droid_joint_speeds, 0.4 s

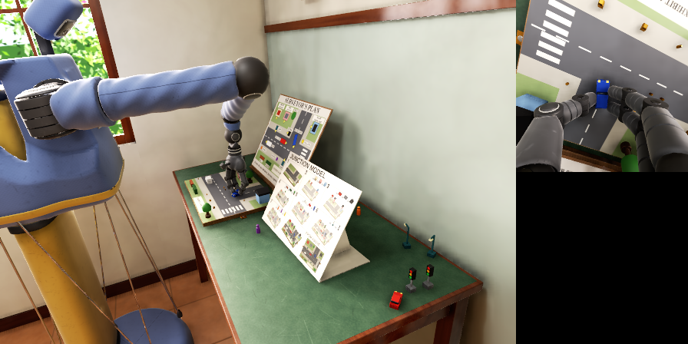R joints 95 12 -116 106 -65 0 69, 628 69 48, -4 0 -100, -41 91 2, 16, tips 0 -20 176, 15 19 178, -15 19 178. Torso joints 774. Base. Camera 384 -1256 702, 23 89 -39, 95 -29 -10

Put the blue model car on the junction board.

[-0.02, -0.01, -0.01, -0.02, 0.01, -0.02, -0.01, 0.99, 0.000, 0.000, 0.000, 0.000, 0.000, 0.000, 0.000, 0.000, 0.000, 0.000, 0.000, 0.000, 0.000]
